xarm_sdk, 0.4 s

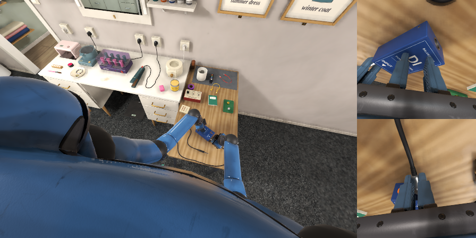R 481 -93 752, 24 27 -93, -93 33 -14, 11. L 534 14 781, 18 -34 -92, 88 47 0, 29. Base. Camera 84 25 1656, 45 18 -87, 38 -93 0
right.set_servo_cartesian([480.8, -93.1, 751.5, -171.5, 19.1, -106.8])
right.set_gripper_position(104)
left.set_servo_cartesian([533.5, 14.1, 781.3, 180.0, 22.6, 117.8])
left.set_gripper_position(262)
base.move(0.0, 0.0, 0.0)

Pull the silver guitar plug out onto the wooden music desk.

right.set_servo_cartesian([476.4, -116.5, 750.2, -171.6, 19.0, -106.9])
right.set_gripper_position(0)
left.set_servo_cartesian([532.3, 14.3, 763.1, 180.3, 22.1, 117.9])
left.set_gripper_position(263)
base.move(0.0, 0.1, 0.0)
